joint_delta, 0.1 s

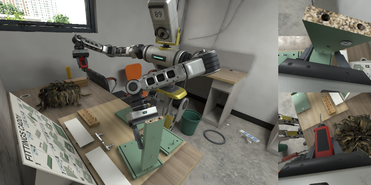R joints 51 75 -27 77 -71 104 -71, 420 -444 246, 13 54 -83, 97 -25 -1, 42. L joints 107 32 -125 83 -106 88 -55, 549 323 156, 18 62 -76, 96 -27 0, 69. Torso joints 355. Base. Camera 861 543 533, -66 -61 -43, -70 71 6

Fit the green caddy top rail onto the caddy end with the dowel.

R502499500499500501501490 L495499500497499497502490 B500500500
